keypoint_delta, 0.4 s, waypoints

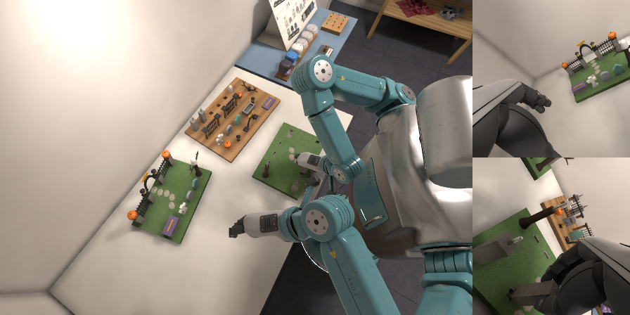R 242 844 390, 17 94 30, -86 0 50, 17, tips 14 30 124, 21 62 126, 4 63 125. L 41 618 113, 0 100 0, 100 0 0, 96, tips 15 12 123, 21 -106 124, 4 -106 125. Base. Camera 941, -2 89 45, 100 2 0

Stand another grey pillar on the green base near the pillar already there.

R499505500486502504512501490t502513496i499490497m500496499 L500500500 B500500500
